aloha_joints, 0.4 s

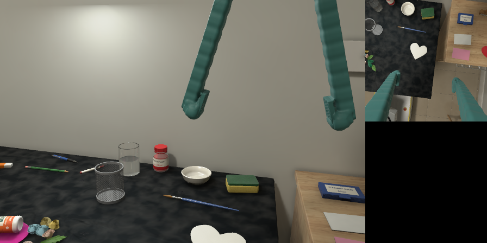R joints 32 16 67 0 96 -32, 697 -398 347, 1 0 -100, 0 -100 0, 183. Torso joints 112. Camera 241 -391 452, 94 24 -26, 25 -97 1
[0.562, 0.283, 1.167, 0.006, 1.680, -0.560, 0.96, 0.112]

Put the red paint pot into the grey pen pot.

[0.478, 0.295, 1.195, 0.044, 1.567, -0.474, 0.66, 0.112]
